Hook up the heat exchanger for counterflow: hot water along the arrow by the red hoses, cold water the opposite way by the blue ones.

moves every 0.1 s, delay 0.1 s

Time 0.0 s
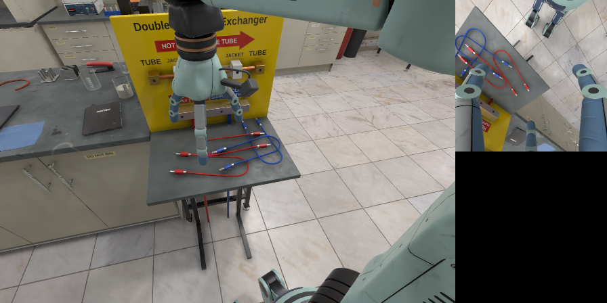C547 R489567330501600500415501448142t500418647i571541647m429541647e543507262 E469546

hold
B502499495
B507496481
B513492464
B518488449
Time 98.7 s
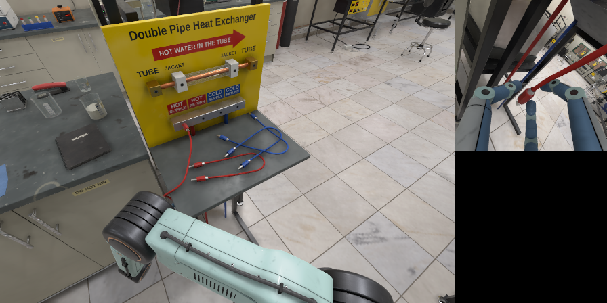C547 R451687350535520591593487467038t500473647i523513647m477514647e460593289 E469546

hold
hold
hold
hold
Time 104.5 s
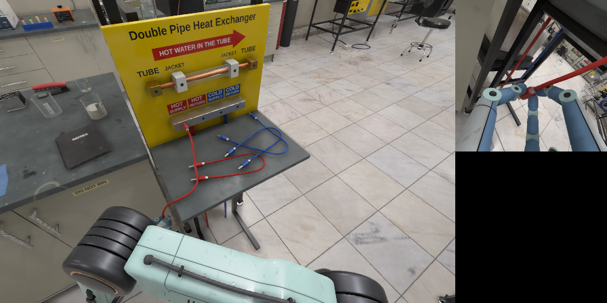C547 R444674330537521590593489464012t500483647i511509645m492509643e457581275 E469546

R497476500498514512500
R495475500499515515500
R493473499499517517500
R492471499498518518500
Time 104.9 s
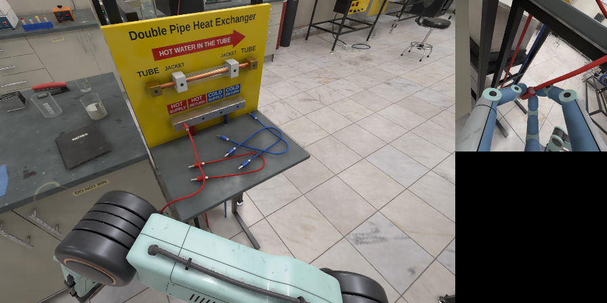C547 R443663329551533579583507444012t500483647i511509645m492509643e461569277 E469546

R490469500497519520500
R488467500497520521500
R487465499497519521500
R487462499497519522500
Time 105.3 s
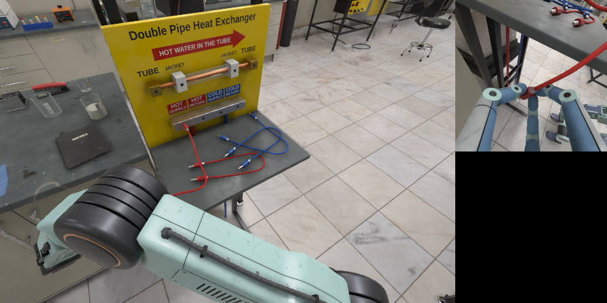C547 R438649328558553561558525423012t500483647i511509645m492509643e468557280 E469546

R489460500497518522500
R491460500496517521500
R495459501496516519500
R499458504496515519500
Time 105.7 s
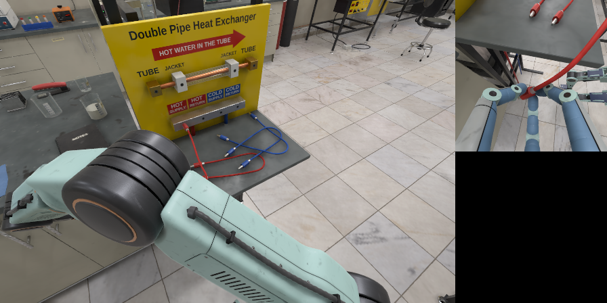C547 R434633327551574543526535410012t500483647i511509645m492509643e478543283 E469546

R503458509496515521500
R508457515497515522500
R513456520499516524500
R516455523500516525500
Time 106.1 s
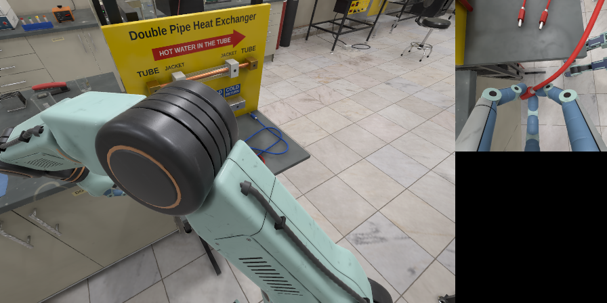C547 R435615332533590530494533406012t500483647i511509645m492509643e495528284 E469546

R519454526501516526500
R522457526502515525500
R525459525503515524500
R525462523504515522500
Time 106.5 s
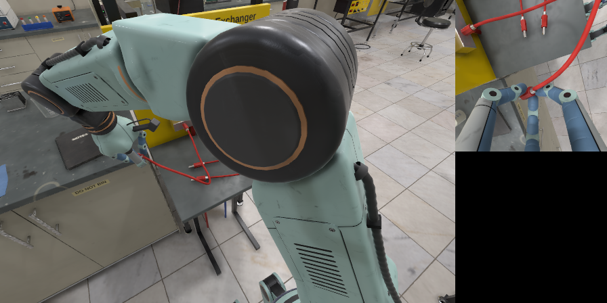C547 R443596343503596527460526412012t500483647i511509645m492509643e517516281 E469546

R525466521504514519500
R525471519504513516500
R523477516504511513500
R520482514503510510500
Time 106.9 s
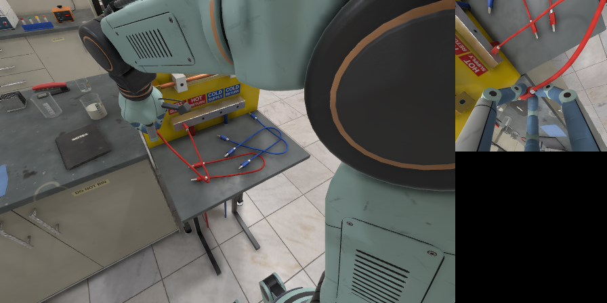C547 R453582352482592534437516424012t500483647i511509645m492509643e531510274 E469546

R516489512501509507500
R512495511499507505500
R505495515499504502500
R498494521
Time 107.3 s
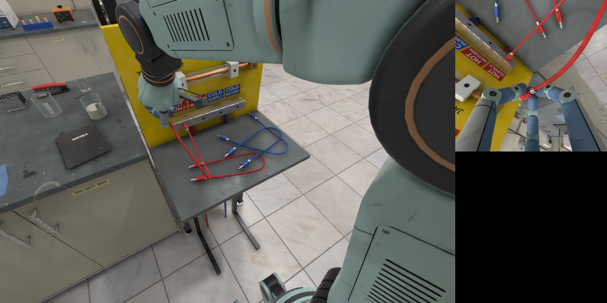C547 R460578357477590537428510432012t500483647i511509645m492509643e534509273 E469546

R491495524500500500500
R490496524
R493497516
hold
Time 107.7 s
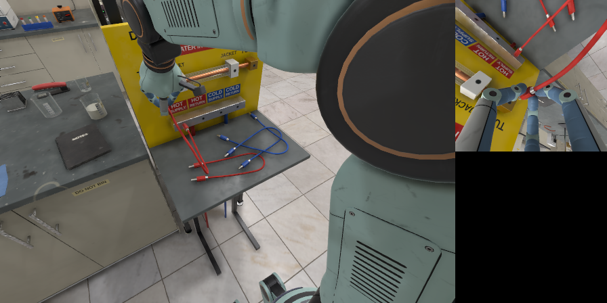C547 R456575367478590537427510432012t500483647i511509645m492509643e528512279 E469546

hold
hold
hold
R496500507500501500500
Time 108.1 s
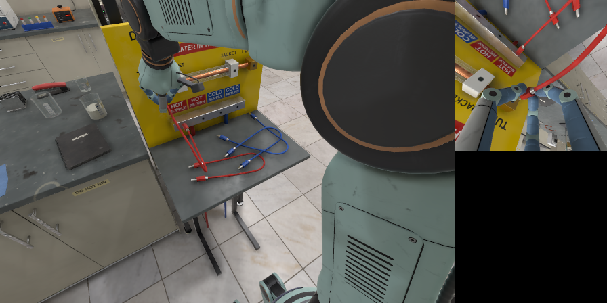C547 R456575368477590537427510432012t500483647i511509645m492509643e528512279 E469546

R492499512499502501500
R492500512
R496500508
R499500503
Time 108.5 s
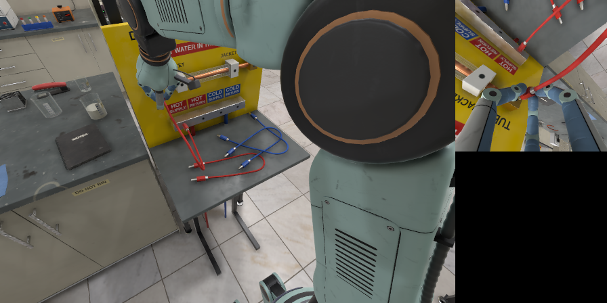C547 R454575372477590536426508433012t500483647i511509645m492509643e525514283 E469546

hold
hold
hold
R500500501
R499500502
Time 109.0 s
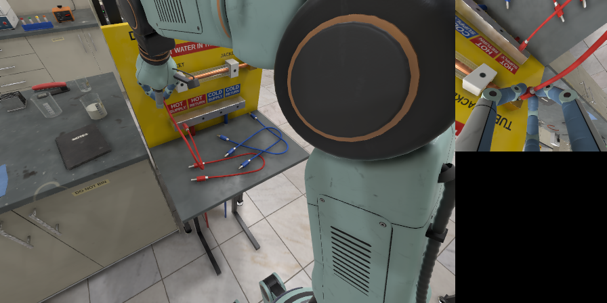C547 R453575372477590537426509433012t500483647i511509645m492509643e525514283 E469546

R498500502
R498500502
R499500502
R499500503
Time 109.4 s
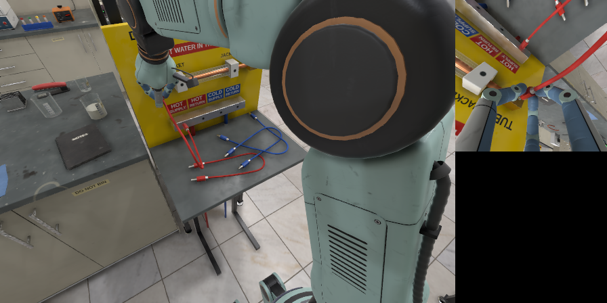C547 R453575373477590537426509433012t500483647i511509645m492509643e524514284 E469546

R498500503
R498500503
R498500503
R498499503
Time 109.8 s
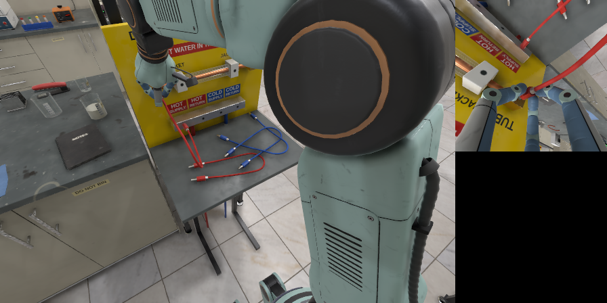C547 R452575375477590537426509433012t500483647i511509645m492509643e523515286 E469546

R498499503
Rt500517492i485489490m511489492
R498500503t500519490i482487488m513487490
Rt500521489i480486486m516486488
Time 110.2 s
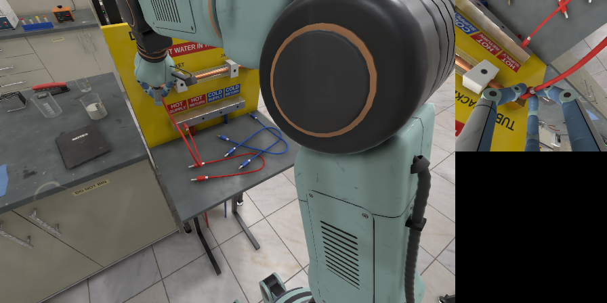C547 R451575375478590536426509433012t500483647i511509645m493509643e522516286 E469546

R500500500500500500500t500522488i479485484m516485487
R500500500
Rm514485488
hold
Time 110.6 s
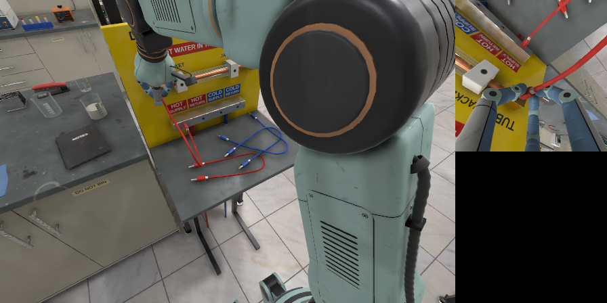C547 R452575375478590536426509433011t500483647i510508644m494509643e522516286 E469546

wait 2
Rt500519490i482487487m513489490
Rt500508496i492494495m505494496
Rt500499500i501500500m499500500
Rt500497500i502501500m497501500
Rt500496500i503502500m496502501
Rt500497500i503502500m496502501
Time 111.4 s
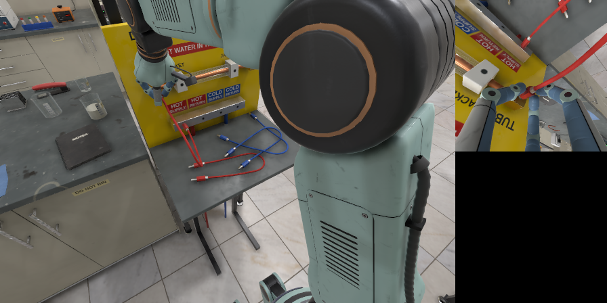C547 R451575375478590536426509433016t500480647i513510645m493510643e522516286 E469546

Rm497502500
Ri502501500m495501501
Ri503500501m493500502
R500500498496503498500i503500501m493500503
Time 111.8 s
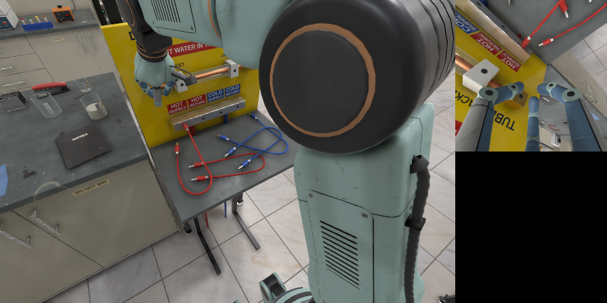C547 R451575375477590536426509433023t500478647i516511645m488512644e522516286 E469546

R499500496490506496500i503500501m494500502
R498501496487507495500t500499500
R499501496487507495500
R500501497491504497500m498500501
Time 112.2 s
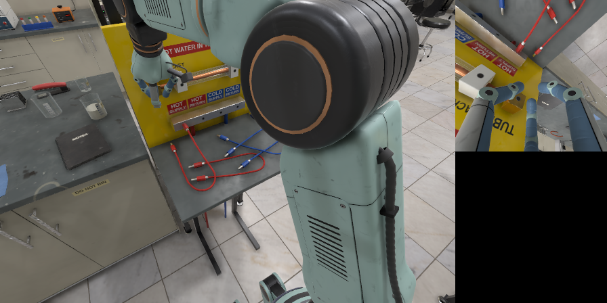C547 R451575373486596525421504439028t500477647i519511646m482511646e516520293 E469546

R500501498496501499500
R500500499
hold
R500501500t500497500i504502501m498502500
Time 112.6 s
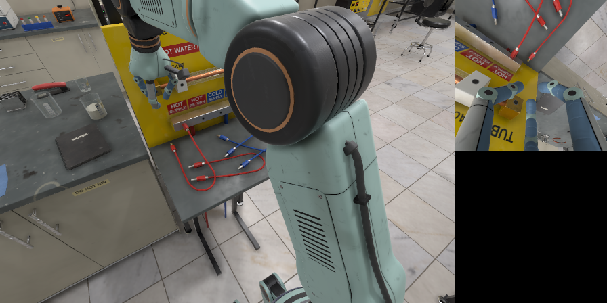C547 R451576372488597519419502441029t500477647i519511646m480511647e515521294 E469546

R502509497500501500500t500496500i505502501m496502500
R505519493500502499500
R504533493499504499500i502501500
R501545496498505500500
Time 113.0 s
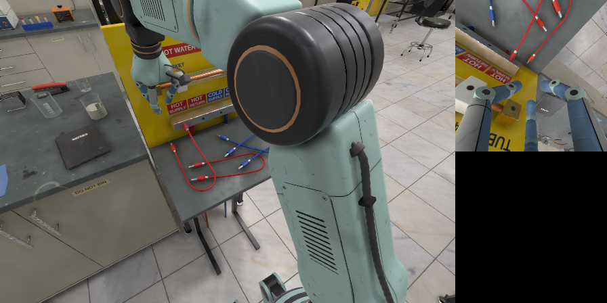C547 R453581371489597520418502443037t500473647i523513647m477513647e516520292 E469546

R499552500498506500500
R499553501498506499500
R499552500499506499500
R499550500499505500500
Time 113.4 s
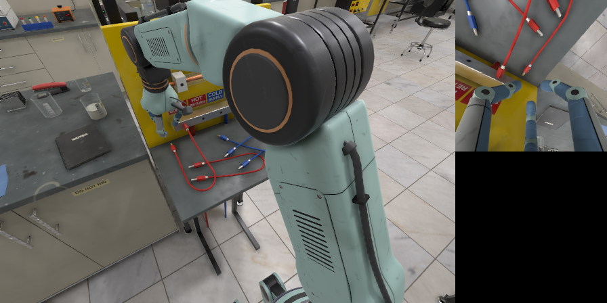C547 R453604370492598517414501450038t500473647i523513647m476513647e513523296 E469546

R499539500499503500500
R500526500
R500515500
R500508500
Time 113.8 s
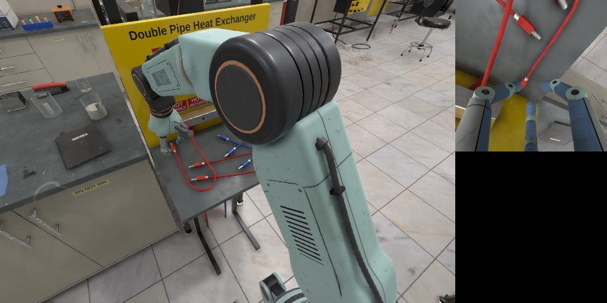C547 R452619370492598517412501453038t500473647i523513647m476513647e511526299 E469546

R500503500
hold
hold
R500508500500499500500
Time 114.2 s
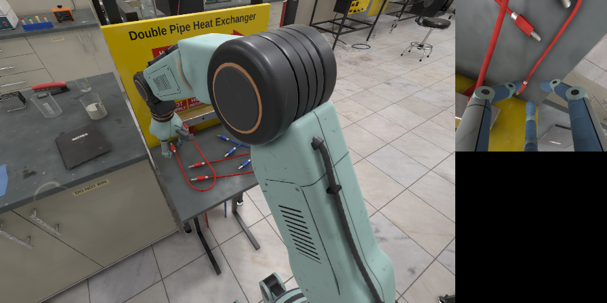C547 R452620370492598517412501453038t500473647i523513647m476513647e511526299 E469546

R500516501500497500500
R500520502500497500500
R501521501500498500500
R501517500
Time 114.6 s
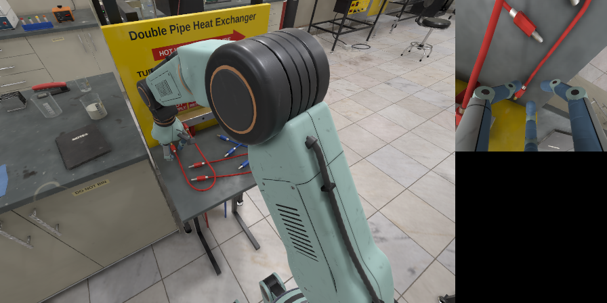C547 R452627370492598516413501450038t500473647i523513647m476513647e509528301 E469546

R500512500
R500507500
hold
Ri502501501
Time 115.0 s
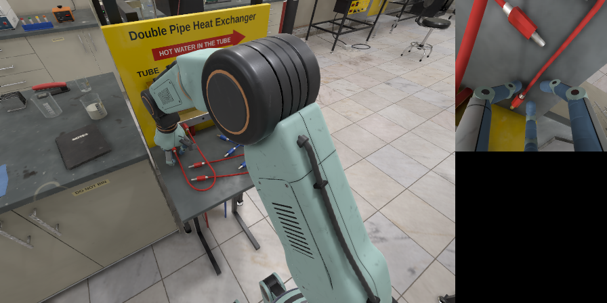C547 R452631370491598516414501450037t500473647i522513646m476513647e509529302 E469546

hold
Rt500506499i498499501m505497499
R501503501m505497500
R502503502t500506500i498498501m505497500
R502503502t500505500i498498501m504498500
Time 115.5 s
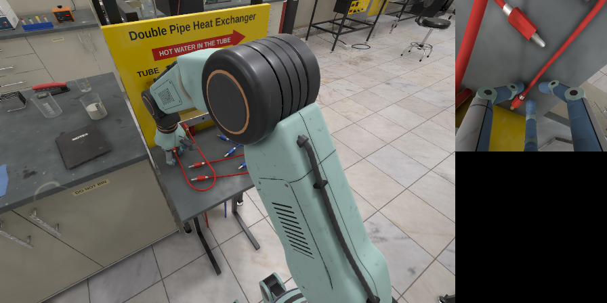C547 R453631371491598516414501450028t500479646i519512645m480511647e509529302 E469546

R502503502t500504500i498498501m505497500
R502503502t500505500i499498501m505497500
Rt500505500i499498501m505497500
Rt500505500i499498501m505497499
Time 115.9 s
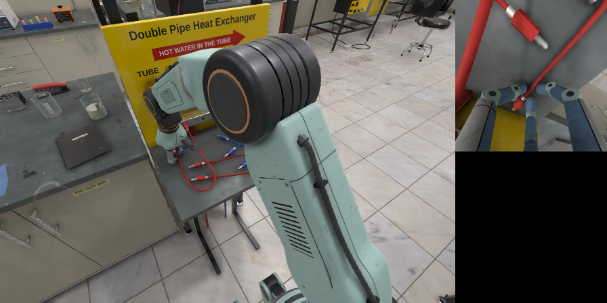C547 R453632371491598516414501450017t500485647i514510645m486508647e509529302 E469546

Rt500505500i499498502m505497500
Rt500505500m505497500
R500502501t500505500i499498501m504497500
Rt500506499i498498501m506497499
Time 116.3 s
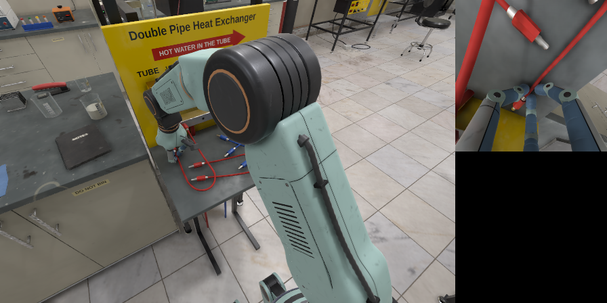C547 R454631371491598516414501450010t500488648i513508646m489506648e509529302 E469546

Rt500507499i497497501m507496499
R500503501t500502498
Rt500502498i496496500m503497498
Rt500508496i496496497m508494495
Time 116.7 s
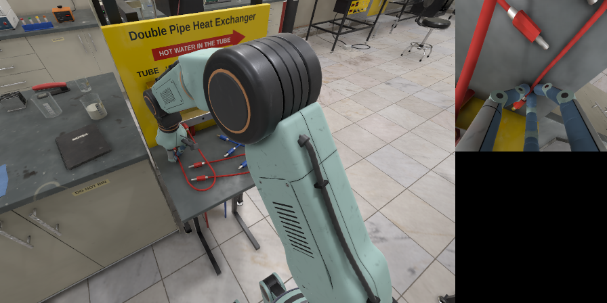C547 R454631371491598516414501450008t500488648i511507647m491506649e509529302 E469546

Rt500514494i491494494m514491491
Rt500519491i486491490m520488487
Ri485490490m520487486
hold
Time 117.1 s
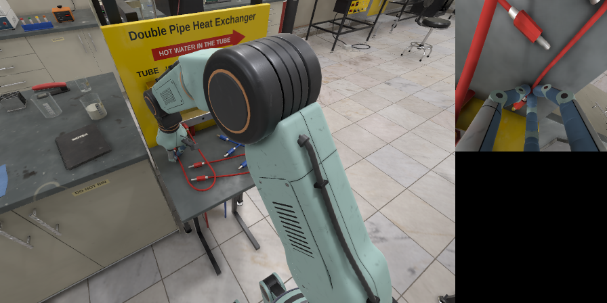C547 R454632371492598517414501450004t500490647i509507646m493506648e509529302 E469546

R500502498
R500502496
R501502493
R502502491
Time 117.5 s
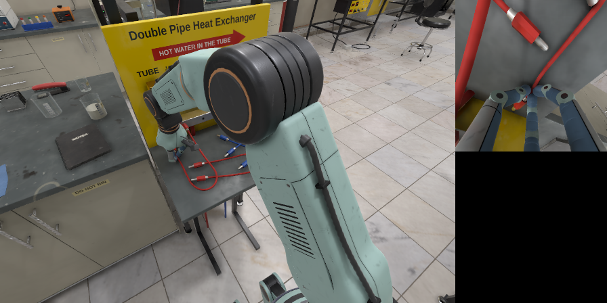C547 R454632370491598517414501450004t500491647i509508646m493507648e509529302 E469546

R503502489
R503502488
R502502488
R502502489
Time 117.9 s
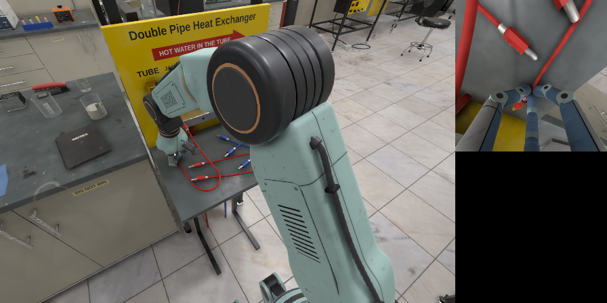C547 R455632365491598517414501450004t500491647i509508646m493507648e511526299 E469546

R502502491
R502502493
hold
hold
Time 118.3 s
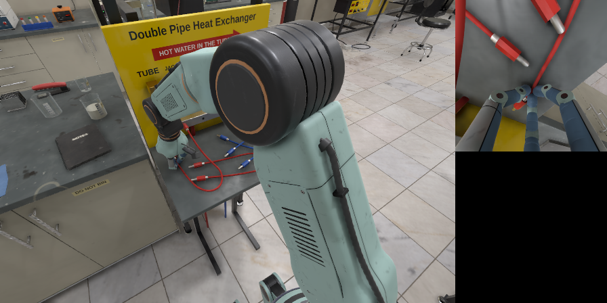C547 R456632363491598517414501450004t500491647i509508646m493507648e512525297 E469546

R500500500500500500500
hold
hold
hold
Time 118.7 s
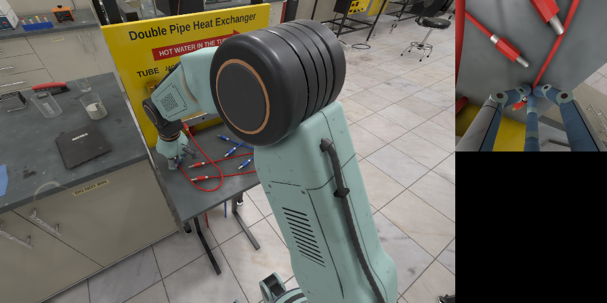C547 R456631363491598517414501450004t500491647i509508646m493507648e512525297 E469546

hold
Rt500514492i488490491m516488488
R500501500t500502496i498496496m505495494
R500502499t500488499i510503500m490503498
Rt500483499i515506501m483507499
Rt500483501i517507503m481508501
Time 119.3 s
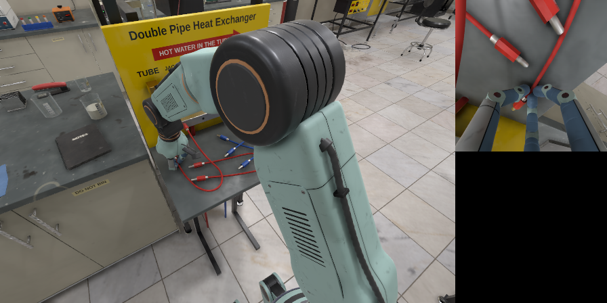C547 R456632362491598517414501450007t500487646i509507644m493507645e512525297 E469546

Rt500488501i514507503m488506501
R500501500t500497501i512506503m496502501
Rt500501500i512506503
Ri512506503
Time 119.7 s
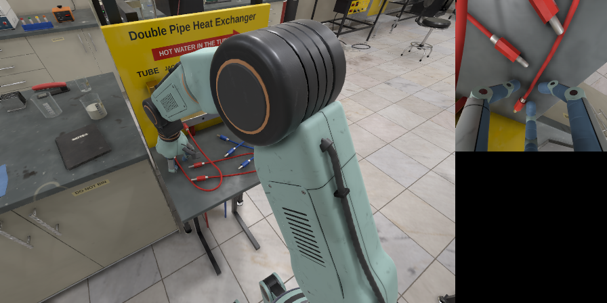C547 R456631363491598517414501450037t500471647i520512645m476514647e512525297 E469546

R499502499
R499501499i511506504
R499501499i511506504
R498501499
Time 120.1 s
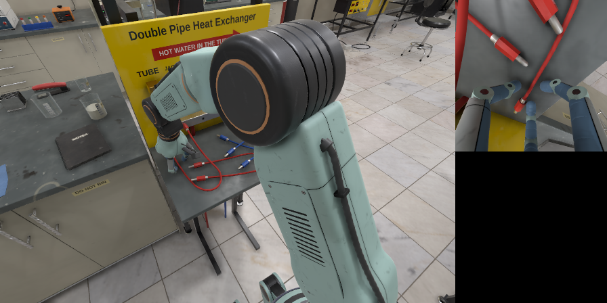C547 R456631362491598517414501450039t500472647i523513645m476514647e512524297 E469546

R498501499
hold
Ri508506503
Ri507506503
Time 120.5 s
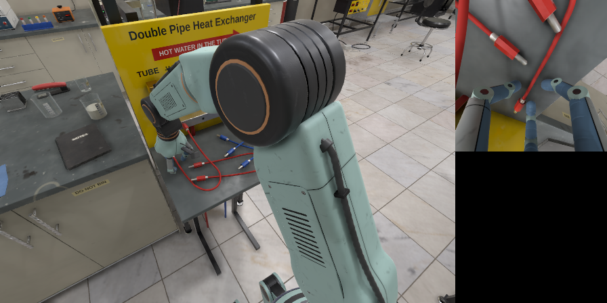C547 R455631362491598517414501450040t500472647i526513646m476514647e511524297 E469546

Ri506506503
hold
Ri505506503
hold
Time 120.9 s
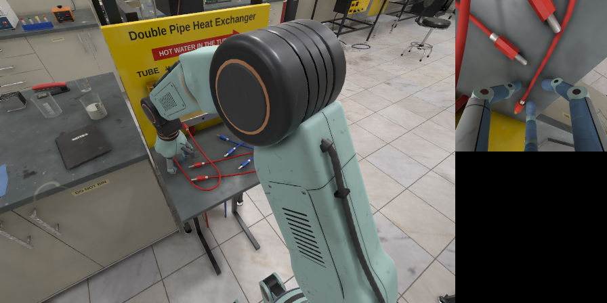C547 R455631362491598517414501450040t500472647i526514647m476514647e511524297 E469546

hold
Ri504505503
R499503500500499500500i504505502
R498502501500497500500
R497502502501494500500
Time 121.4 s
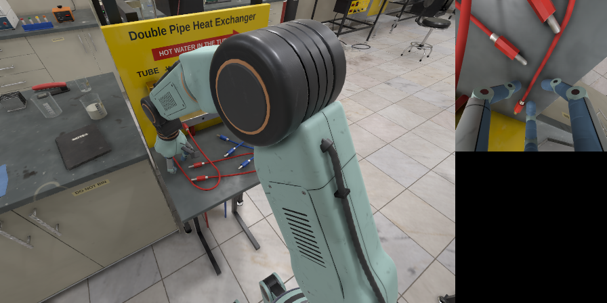C547 R455630362491598516414501448040t500472647i525514648m476514647e511525297 E469546

R496501504501491499500i503505502
R495500506501490499500i501505501
R492500511501491500500
R489501515501492500500i499502500
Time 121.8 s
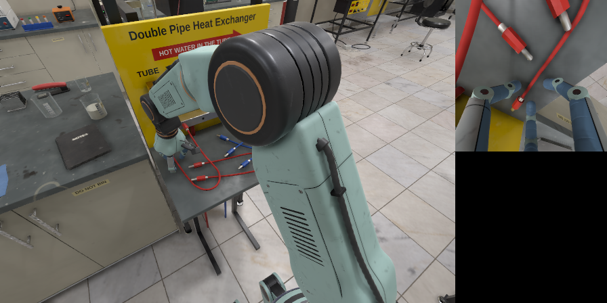C547 R453630364490598516422502438043t500472647i527518649m476514647e510526299 E469546

R489501516i498499500
R490502514i498498499
R493503511501500501500i498497499
R495504507i498497499
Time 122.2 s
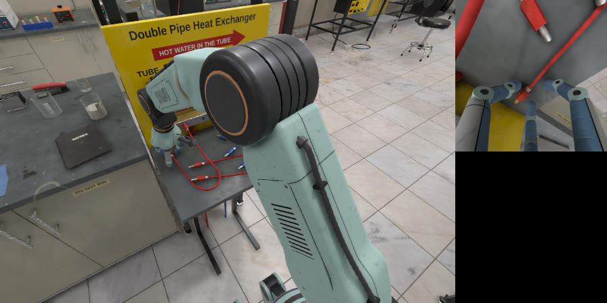C547 R449630370490598515425503434041t500472647i525517648m476514647e507530303 E469546

R498503504
Ri499498500
hold
hold
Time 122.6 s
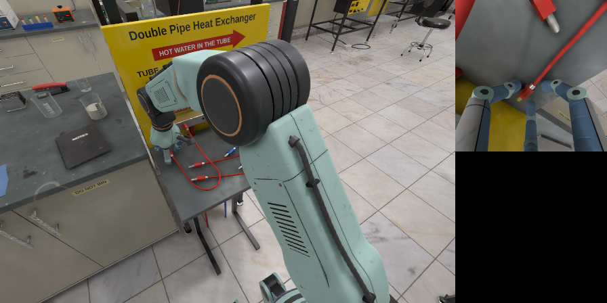C547 R448631372489598516425502434039t500472647i523514646m476514647e507531303 E469546

R500502501t500505500i496497500m505497500
R499503501
R499504501t500505500m505497500
R500505500t500505500i498498501m505497500
R500505500t500505500i498498501m505497499
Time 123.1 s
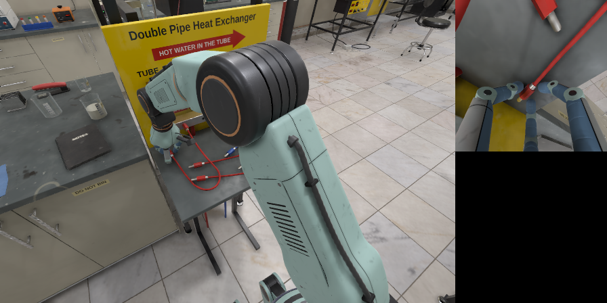C547 R448631372489598516425502434027t500478647i518511645m481511647e507531304 E469546

R500506501t500505500m505497500
R500506501t500501500i500499502m505497500
R500506501t500505498i499498500m506496497
Rt500514493i487491493m517489489
